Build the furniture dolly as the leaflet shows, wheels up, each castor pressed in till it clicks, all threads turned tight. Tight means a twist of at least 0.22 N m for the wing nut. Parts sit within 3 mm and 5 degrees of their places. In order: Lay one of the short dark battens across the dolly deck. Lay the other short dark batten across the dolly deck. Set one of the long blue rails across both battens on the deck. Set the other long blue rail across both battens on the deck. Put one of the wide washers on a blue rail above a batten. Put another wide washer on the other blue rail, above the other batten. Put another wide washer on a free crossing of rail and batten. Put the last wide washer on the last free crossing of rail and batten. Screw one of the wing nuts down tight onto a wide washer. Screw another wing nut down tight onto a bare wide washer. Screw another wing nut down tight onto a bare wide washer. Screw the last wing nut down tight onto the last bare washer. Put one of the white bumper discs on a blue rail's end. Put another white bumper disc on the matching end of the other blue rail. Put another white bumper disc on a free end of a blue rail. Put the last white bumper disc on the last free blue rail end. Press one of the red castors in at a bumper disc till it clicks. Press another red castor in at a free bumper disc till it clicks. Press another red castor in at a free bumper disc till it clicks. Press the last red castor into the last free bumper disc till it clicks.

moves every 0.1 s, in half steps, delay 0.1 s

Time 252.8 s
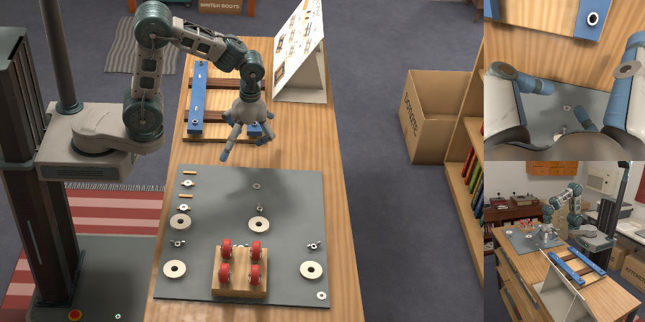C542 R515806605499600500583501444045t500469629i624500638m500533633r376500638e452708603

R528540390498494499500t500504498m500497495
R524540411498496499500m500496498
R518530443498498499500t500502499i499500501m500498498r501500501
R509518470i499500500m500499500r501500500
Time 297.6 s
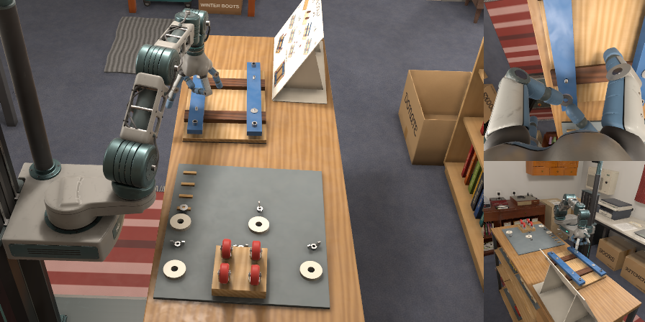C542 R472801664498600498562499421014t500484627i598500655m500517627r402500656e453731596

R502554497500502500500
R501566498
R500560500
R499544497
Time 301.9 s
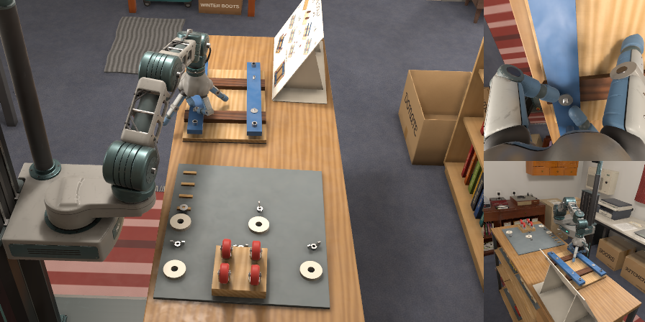C542 R472819663498600498561499421028t500477627i621500641m500524627r377500640e454737598

R498470499
R498450499r499500499
R500436500
R500442500
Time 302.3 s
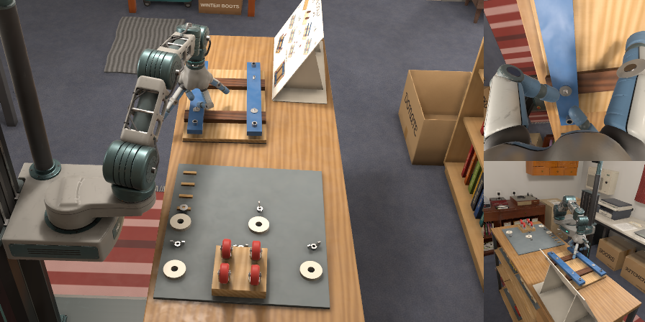C542 R472809663498600498561500421028t500477627i624500638m500524628r376500639e454733596

R500458500
R500480500
R500494500
hold
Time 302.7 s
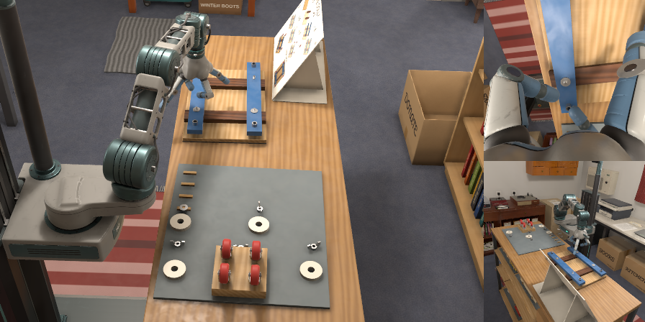C542 R472803663498600498561500421028t500477627i624500638m500524628r376500638e454731596

hold
hold
B497500500
B486500500
B472500500
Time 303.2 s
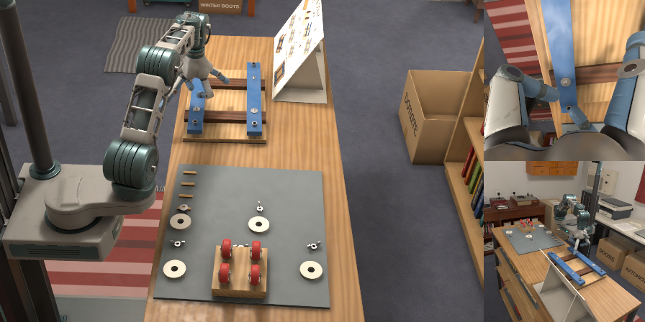C542 R471803663498600498561500421028t500477627i624500638m500524628r376500638e451731596

R493500500500500500500 B459500501
B450500501
B444500501
R498502499 B441500500
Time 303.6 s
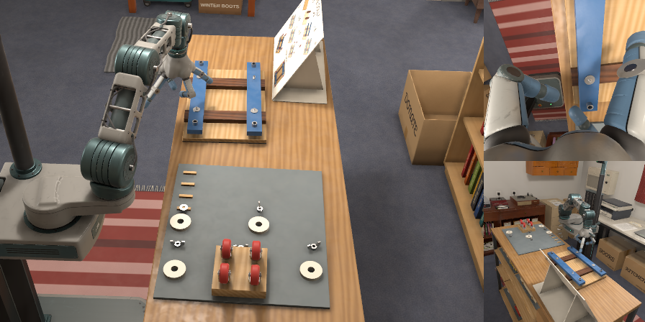C542 R452803664498600498561500421028t500477627i624500638m500524628r376500638e430731596

B443500500
B449500500
B459500501
B471500500
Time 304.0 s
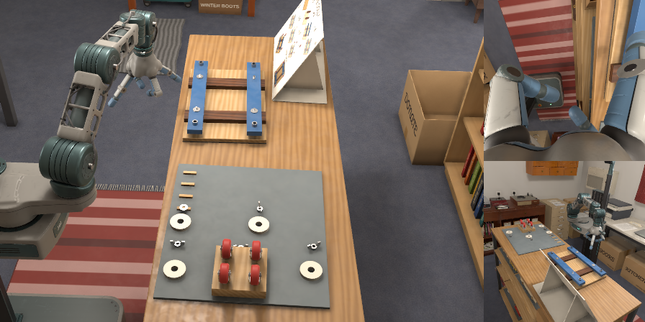C542 R427803664498600498561500421028t500477627i624500638m500524628r376500638e408731597

B485500500
B496500502
B501500509
B501500519
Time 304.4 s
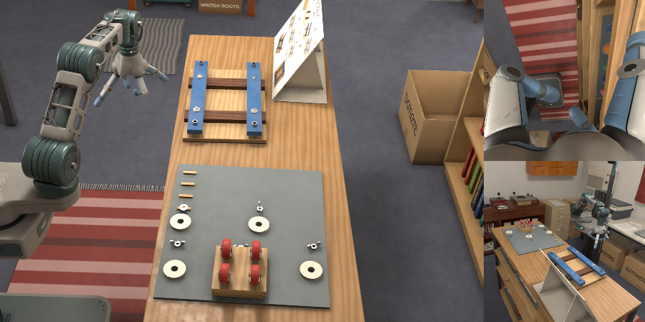C542 R421803665498600498561500421028t500477627i624500638m500524628r376500638e403731597

B500500529
B500500537
R497502501 B500500545
B500500552
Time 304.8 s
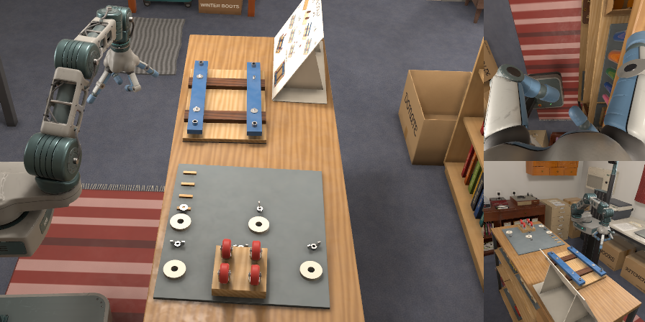C542 R410803673498600498569500427028t500477627i624500638m500524628r376500638e397731605

B500500558
B500500564
R500502500 B500500569
B500500574
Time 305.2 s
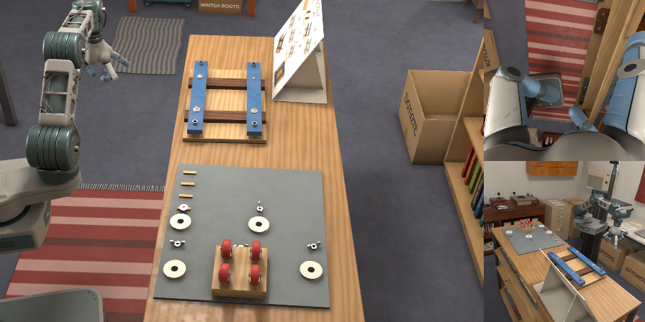C542 R384803685498600497581500441028t500477627i624500638m500524628r376500638e384731616

B500500577
R498502499 B500500579
R498502499500498500500 B500500580
B500500581
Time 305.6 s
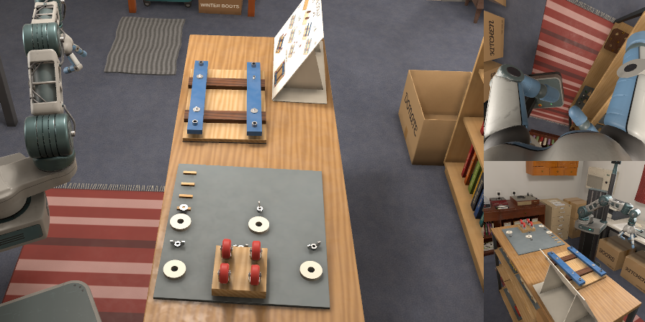C542 R349803693499600497593500462028t500477627i624500638m500524628r376500638e365731627

B500500580
B500500577
B500500573
B500500569
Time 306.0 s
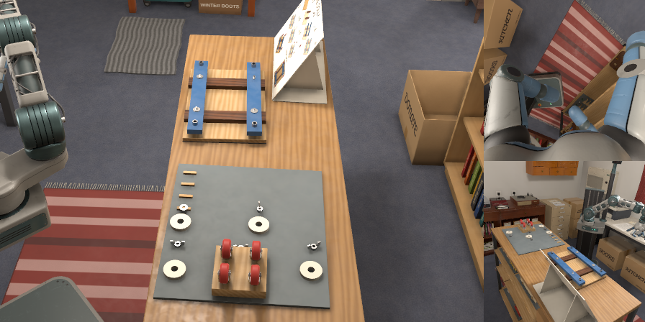C542 R313803692500600497599500486028t500477627i624500638m500524628r376500638e344731632

B500500564
B500500558
R502502501 B500500551
B500500544
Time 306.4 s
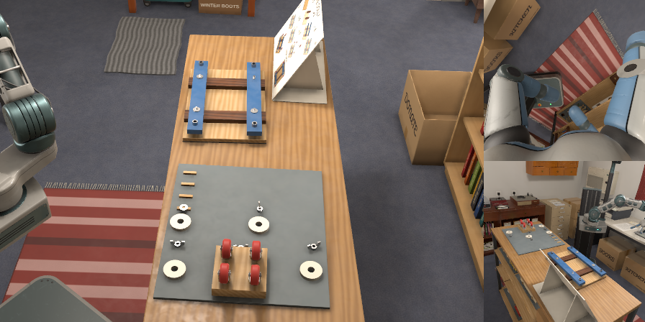C542 R284803686501600497600500505028t500477627i624500638m500524628r376500638e328731632

R503502499 B500500536
R503502499 B500500527
R503502499500502500500 B500500518
R503502502 B500500508
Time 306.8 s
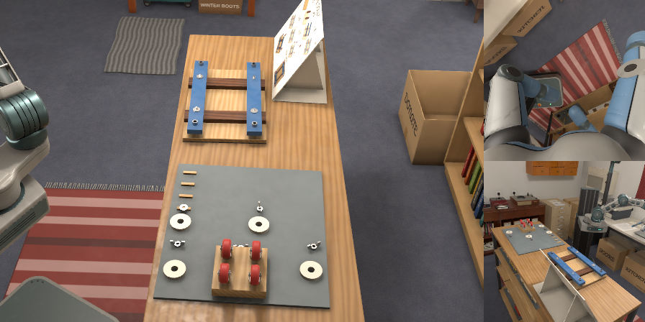C542 R270803680501600497599499515028t500477627i624500638m500524628r376500638e320731632

B504500502
B515500499
B530500499
B544500499
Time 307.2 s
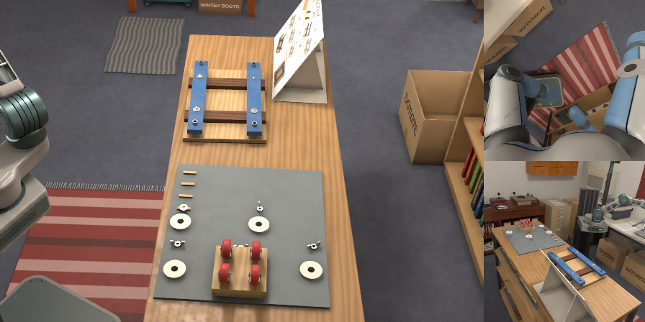C542 R271803683501600497599499516028t500477627i624500638m500524628r376500638e323731637

B552500500
R502502501 B556500500
B556500500
B551500500
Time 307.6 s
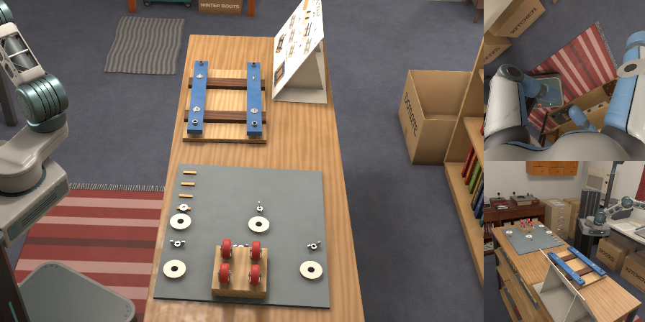C542 R283803704501600497599499515028t500477627i624500638m500524628r376500638e335731658

B542500500
B529500501
B514500501
B504500497
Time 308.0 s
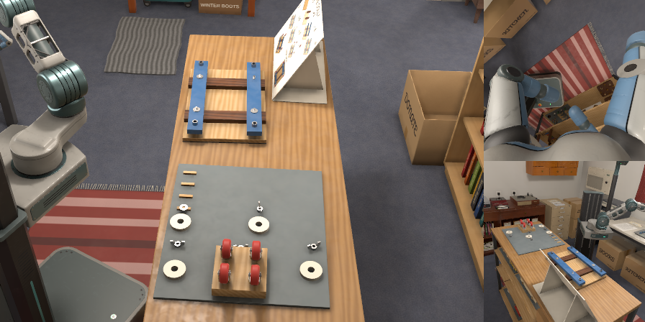C542 R292803718501600496599500515028t500477627i624500638m500524628r376500638e342731670

B502500490
B504500480
R505504503 B506500471
B508500462
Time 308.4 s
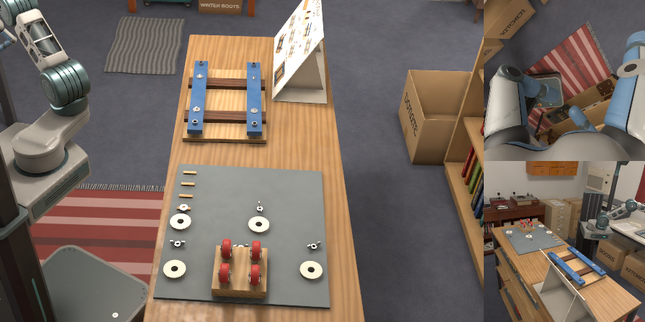C542 R297803722501600497599499512028t500477627i624500638m500524628r376500638e347731672

R503502499 B510500455
B512500447
B513499441
B514499435
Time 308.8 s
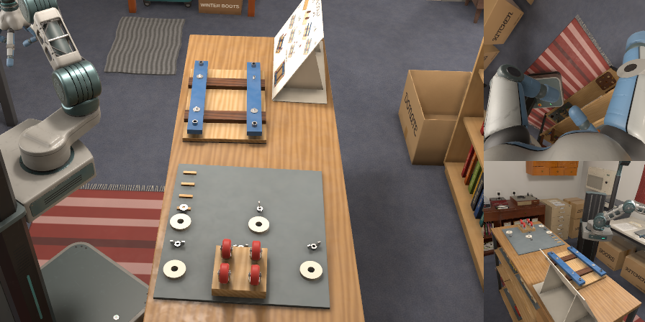C542 R321803732501600497600499497028t500477627i624500638m500524628r376500638e365731676

B516499430
R502502501 B517499426
B517499423
B518499420
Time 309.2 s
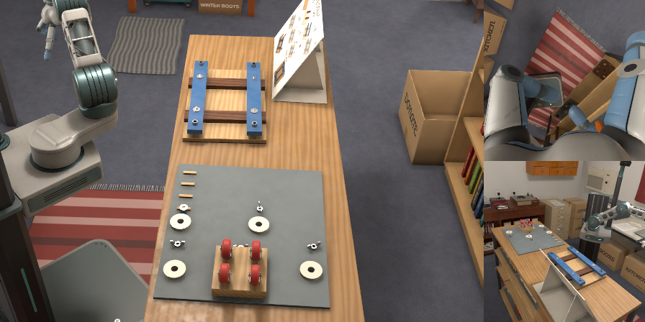C542 R359803742500600497597499475028t500477627i624500638m500524628r376500638e390731678

R499500497 B518498419
B518498418
B518498421
B517498424
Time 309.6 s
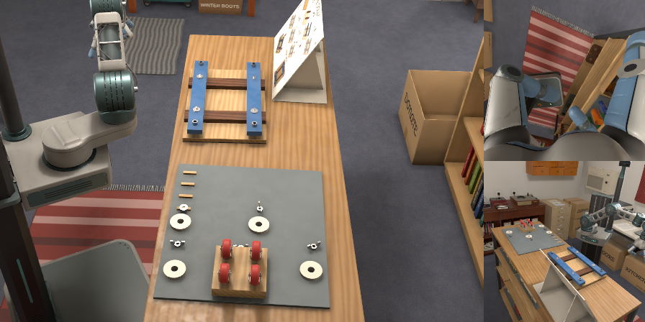C542 R404803742499600497588499452028t500477627i624500638m500524628r376500638e417731672

B516499427
B516499430
B515499435
B514499440
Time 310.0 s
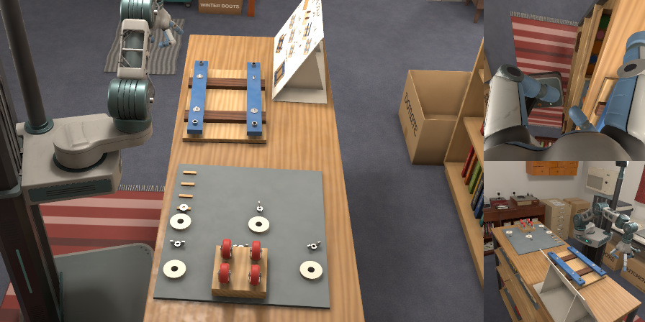C542 R442803733498600497575500434028t500477627i624500638m500524628r376500638e440731662

B512499448
R497502501 B510499455
B508499463
B507499471
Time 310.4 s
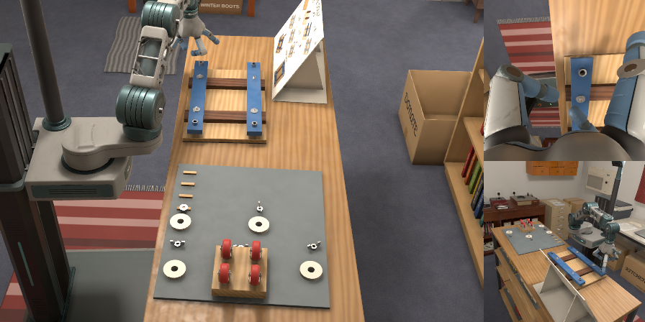C542 R468803722498600497564500423028t500477627i624500638m500524628r376500638e453731653

B505499480
R497502501 B502499488
hold
hold
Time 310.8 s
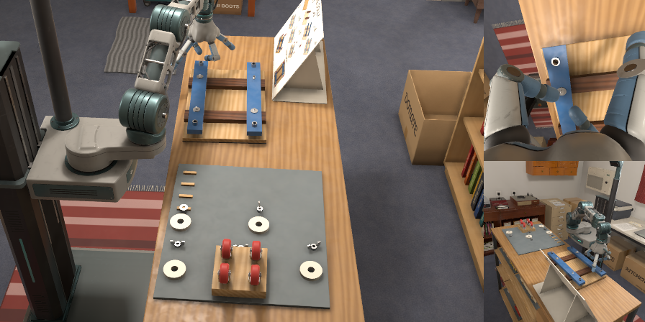C542 R476803717497600498560500420028t500477627i624500638m500524628r376500638e456731650

R500502500
hold
hold
R504502483t500497500m500503500 B500500500
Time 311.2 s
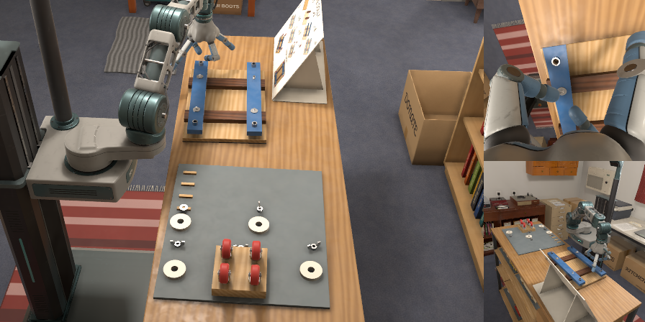C542 R476803717498600498560500420028t500477627i624500638m500524628r376500638e456731650

R508504462
R512506429
R516508401500502500500
R517508380
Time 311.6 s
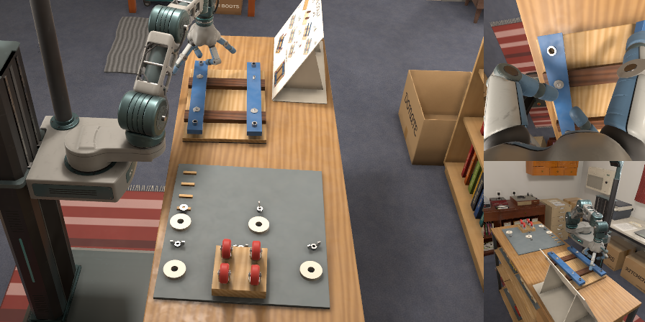C542 R477804707498600498559499420034t500474627i624500638m500526628r376500638e456726638

R515508372500502500500
R512508370
R510508369500502500500
R507508369
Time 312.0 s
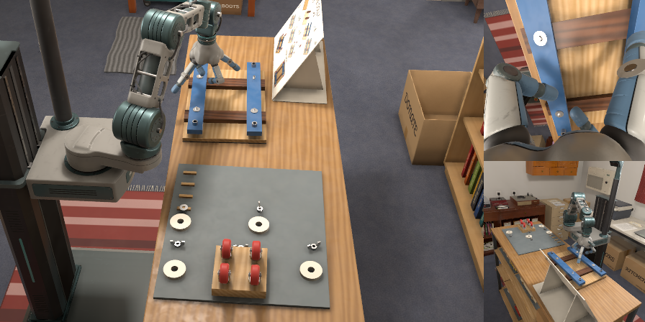C542 R481806680498600498558500419034t500474627i624500638m500527628r376500638e453718615

R505508370
R500510370500502500500
R498510369
R496508369
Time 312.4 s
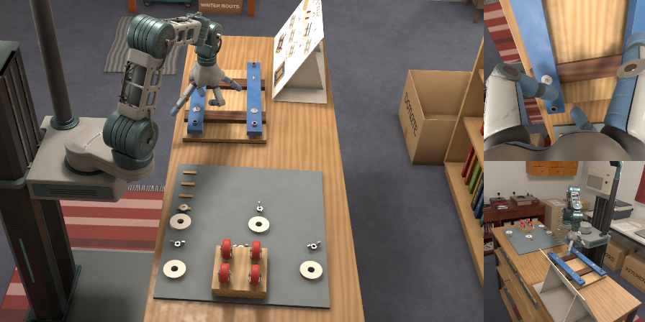C542 R481807652499600499557500418034t500474627i624500638m500527628r376500638e446711594

R495508371497502501500
R492510371
R490510370500502500500
R489508369500502500500
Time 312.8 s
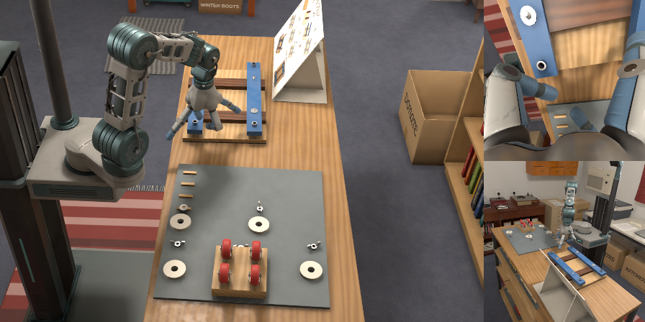C542 R480809624499600499557500418034t500474627i624500638m500527628r376500638e437708576

R486508370
R482510372
R482510372500502500500
R477508372500504500500
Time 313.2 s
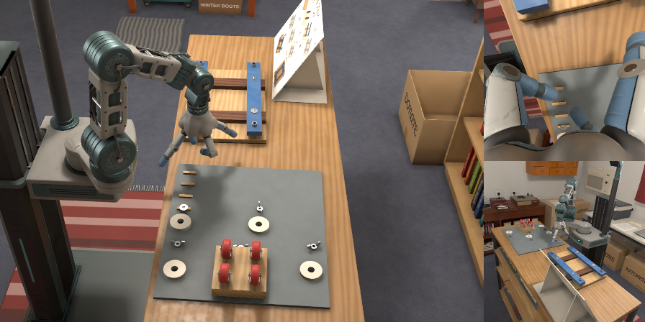C542 R477810596499600500556500417034t500474627i624500638m500527628r376500638e424707564

R474510374
R471510382
R473510393
R480506421498502499500
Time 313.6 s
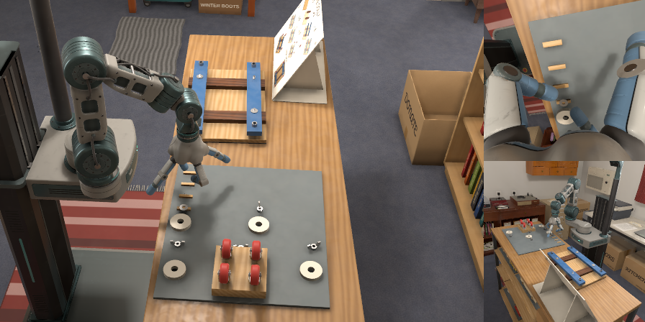C542 R471812570500600501555501416034t500474627i624500638m500527628r376500638e412706558

R486506451
R495504478
hold
hold
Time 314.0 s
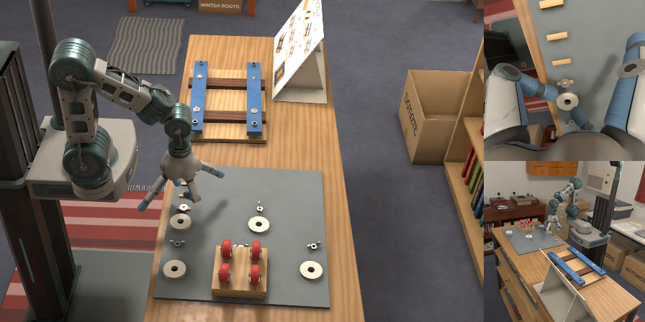C542 R469812560500600500554500416034t500474627i624500638m500527628r376500638e410706557

hold
hold
R502516501
R502530501
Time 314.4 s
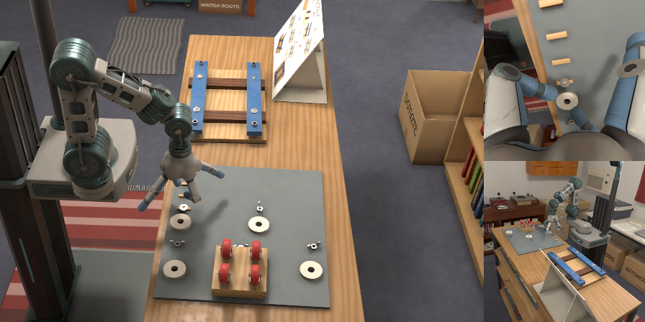C542 R469813560500600500554500416034t500474627i624500638m500527628r376500638e411706557

R502550501499500502500e528508497
R500562500
R497558501
R502546501
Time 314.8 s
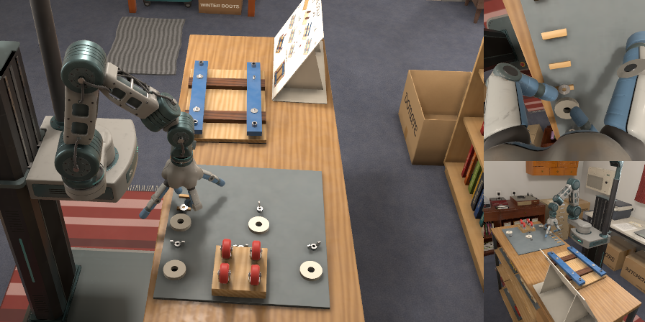C542 R469823560499600499554500416034t500474627i624500638m500527628r376500638e420708557

R500534500
R498524499
R500514500e497506498
Ri498500502
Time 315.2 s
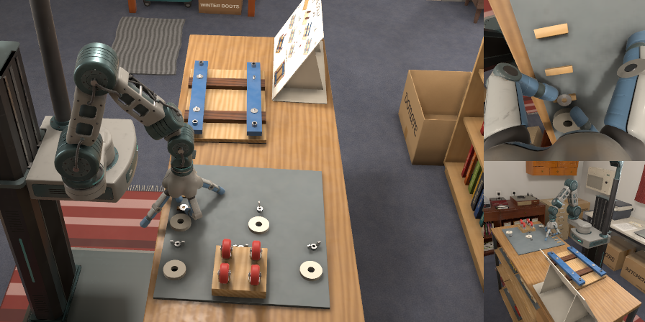C542 R469829560500600500554500416034t500474627i625500636m500527628r376500638e423710557

Ri498500502
hold
Rt500505500m500495500
R500504500i498500502
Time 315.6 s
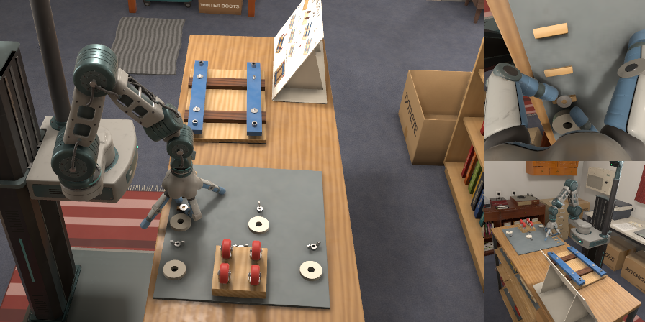C542 R469829560500600500554500416034t500474627i626500636m500526628r376500638e422710557

Rt500505500m500495500
Rt500505500m500495500
Rt500505500m500495500
Rt500505500m500495500
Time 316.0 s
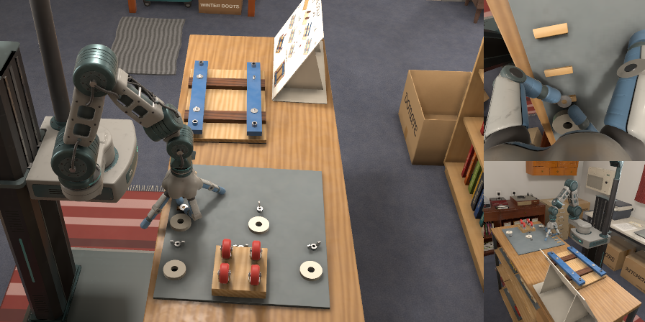C542 R469829560500600500554500416020t500481627i626500636m500520628r376500638e423710557

Rt500505500m500495500
Rt500500499m500499498
Rt500501498i495500505m500497496r502500502
Ri494500506r505500505
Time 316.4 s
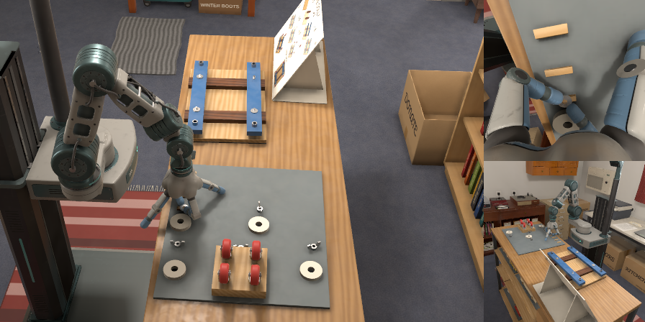C542 R469829560500600500554500416015t500484627i626500636m500517627r376500638e423710557

Rt500502499m500497499r507500506
Ri493500506r507500506
Ri493500507m500497499r507500506
Rr507500505
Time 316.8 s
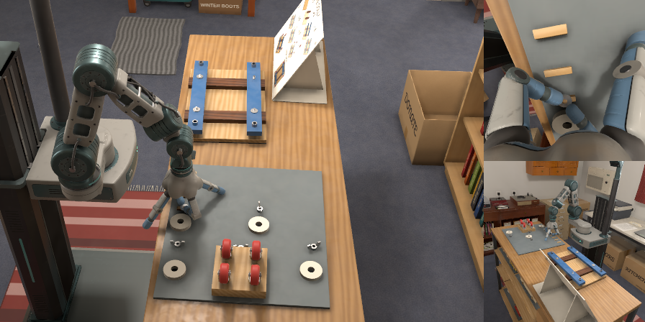C542 R469829561501600500554500416014t500484627i624500638m500517627r383500645e422710557

hold
R498504499i492500506r504500503
R498492499t500502498i492500506r506500504
R499474502i493500506
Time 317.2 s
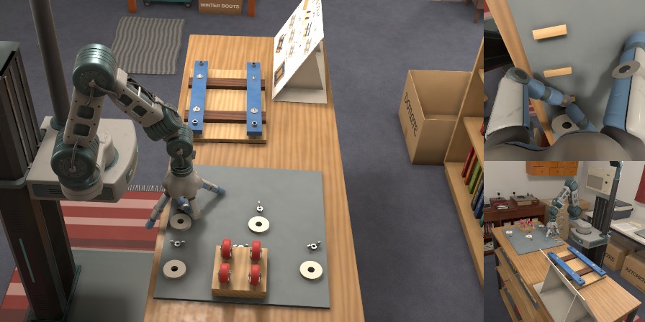C542 R469829561501600500554500416014t500484627i623500639m500516627r390500649e421710557

R507456523498494503500i493500505r502500501
R516442548499486502500i493500505r501500500
R527438577499476502500i493500505r501500501
R535444598500470500500t500502499i493500505r504500502
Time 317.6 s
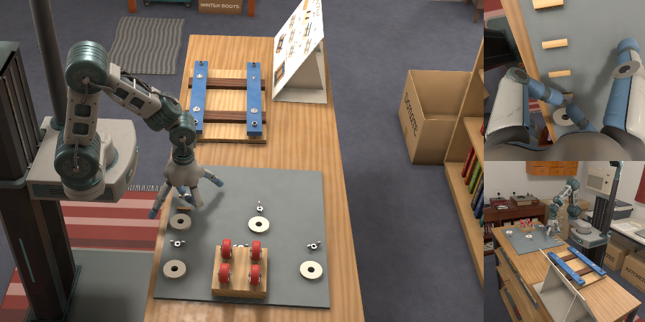C542 R471818567500600500560500420014t500484626i613500647m500517627r394500652e417708559

R539456613502466501500i493500505
R541468618502466501500i493500504r501500500
R542484620500464500500i493500504r502500501
R543494622500464500500r503500502
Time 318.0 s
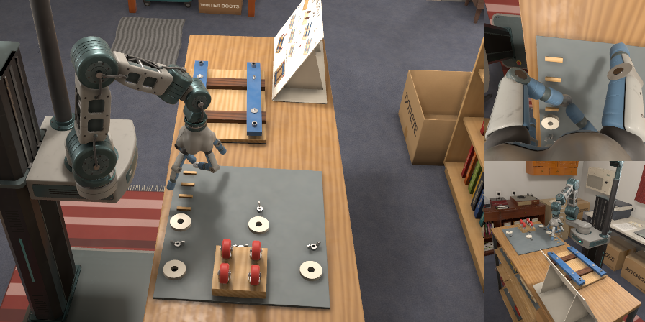C542 R480809591500600500578500437014t500484627i605500652m500517627r397500653e426708565

R542500624502464501500i495500503m500496497r504500502
R543502622502464501500
R541502621501464498500r501500500e560524569
R543502622501462498500
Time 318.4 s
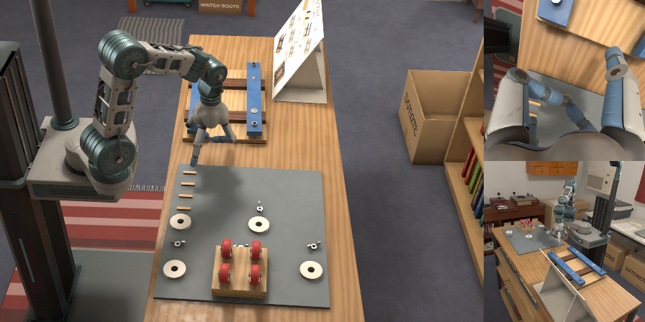C542 R489808618499600499592501460013t500484627i599500655m500516627r401500655e441711580

R541500621503462499500i500500499r502500501
R543498622503464499500
R543496622503464499500
R541494621501464498500i498500501
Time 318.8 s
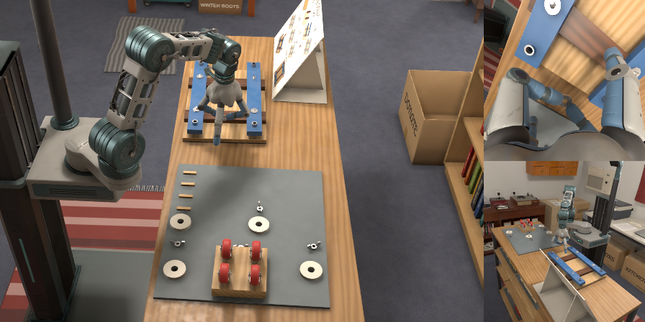C542 R498807644499600500599501487013t500484627i599500655m500516627r402500656e455717597

R541494621501464498500
R541494621501464498500
R541492621503464499500
R541492621503464499500
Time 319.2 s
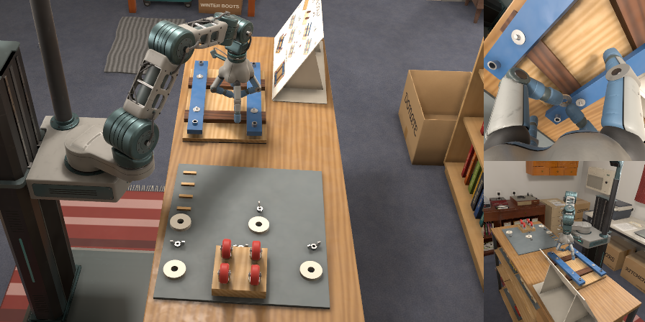C542 R506805670499600500599501514013t500484627i597500656m500516627r403500656e466725617

R543490622501464498500e540552601
R541490621501464498500
R538490615501466498500
R536490604501470498500
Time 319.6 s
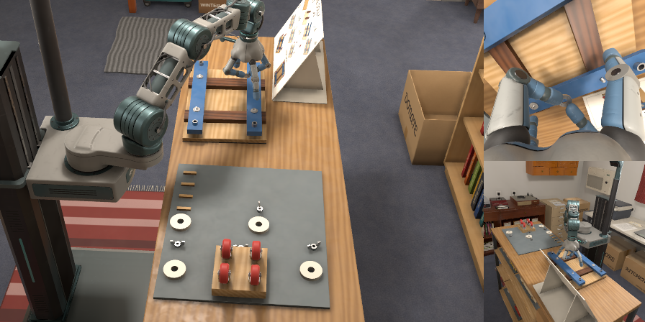C542 R515803696498600500592502540013t500484627i597500656m500516627r403500656e475737641

R526492578502478497500
R516494548502486497500
R509496520
R503500507
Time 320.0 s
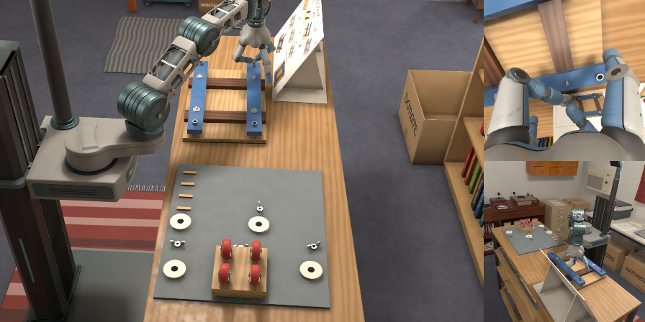C542 R520801710499600500585500553013t500484627i597500656m500516627r403500656e477743653

hold
hold
R501502498
hold
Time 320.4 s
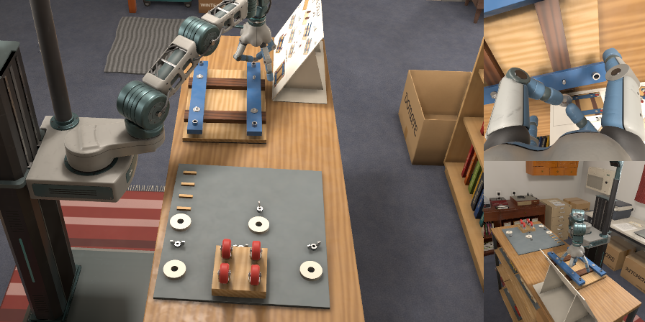C542 R521801711500600501585500553013t500484627i597500656m500516627r403500656e477743654

hold
R498502499500498500500
hold
hold
hold
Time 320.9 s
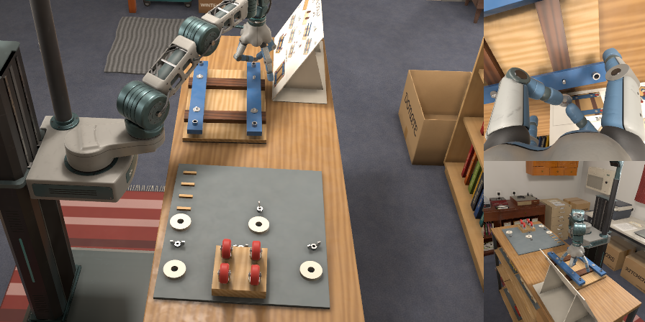C542 R520801711500600501584500554013t500484627i597500656m500516627r403500656e477743653

hold
Re485466509
Re480454513
R497500501500500500500e480462516
Re482472517
